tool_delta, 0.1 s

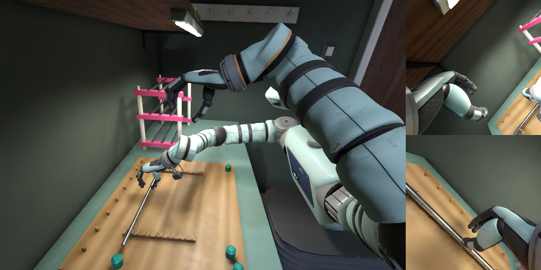R -175 450 526, -21 98 2, -98 -21 7, 21, tips 12 22 105, 18 56 106, 4 56 105. L -35 127 387, -41 90 10, 88 43 -21, 40, tips 13 -11 105, 17 -64 105, 4 -65 106. Base. Camera 512, 2 42 91, 100 -4 0

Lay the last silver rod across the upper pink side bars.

R499496522500500501501t500501500i500500500m500500500 L500500500500500500501t500500500i500499501m500500500 B500500500
